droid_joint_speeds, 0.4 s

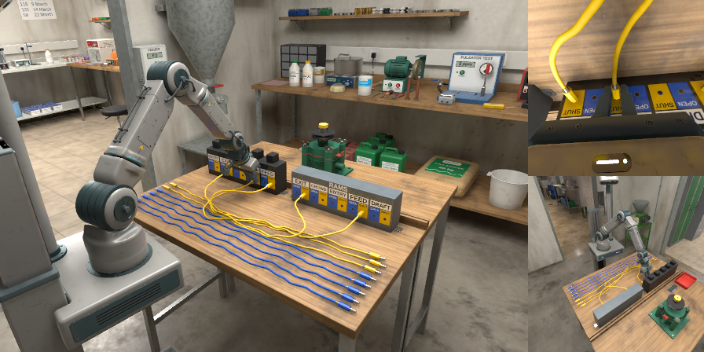R joints -20 42 -6 101 0 9 9, 671 160 53, 47 7 -88, -15 99 0, 14. Torso joints 493. Base. Camera -186 -860 664, 61 68 -41, 73 -68 -4

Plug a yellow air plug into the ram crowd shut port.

[-0.01, -0.05, -0.01, 0.06, 0.00, 0.00, 0.00, 0.75, 0.000, 0.000, 0.000, 0.000]
